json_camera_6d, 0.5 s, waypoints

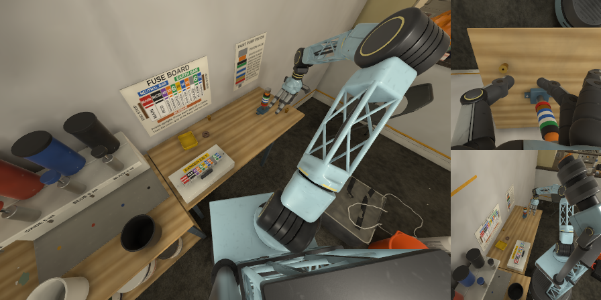R 389 -302 974, -3 57 82, -79 48 -37, 45, tips 0 -36 175, 30 120 161, 0 33 178, -30 122 159. Camera 757, 0 -55 -83
{"arm": {"position": [0.389, -0.302, 0.974], "rotation": [0.606, 0.662, -0.441, -0.795, 0.482, -0.369], "gripper": 0.045, "thumb": [0.000, -0.036, 0.175], "index": [0.030, 0.120, 0.161], "middle": [0.000, 0.033, 0.178], "ring": [-0.030, 0.122, 0.159]}}

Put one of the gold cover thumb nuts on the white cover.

{"arm": {"position": [0.437, -0.316, 1.026], "rotation": [0.711, 0.588, -0.384, -0.702, 0.566, -0.432], "gripper": 0.045, "thumb": [0.000, -0.035, 0.175], "index": [0.030, 0.124, 0.158], "middle": [0.000, 0.033, 0.177], "ring": [-0.030, 0.126, 0.156]}}
